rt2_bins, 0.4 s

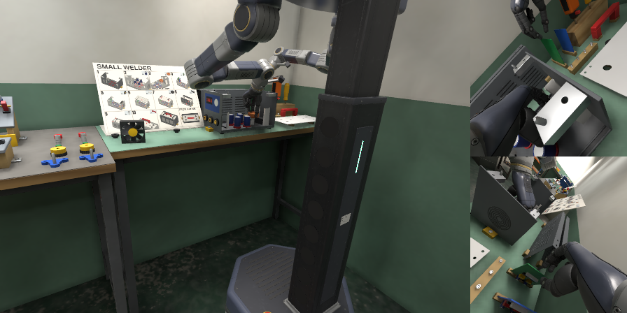R 612 -244 972, 14 7 -99, 0 100 7, 16, tips 15 31 124, 23 63 125, 6 62 126, -10 40 66, -22 39 60. L 439 -84 885, 0 0 -100, -97 26 0, 47, tips 16 -17 124, 24 -79 125, 6 -78 125, -10 -42 56, -22 -42 50. Base. Camera -550 689 1104, 78 -53 -34, -55 -83 5

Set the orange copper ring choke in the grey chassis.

0 128 128 129 128 128 128 213 128 128 128 128 128 128 128 128 128 128 128 128 128 128 128 128 129 109 128 128 128 170 128 128 128 128 128 128 128 128 128 128 128 128 128 128 128 128 128 128
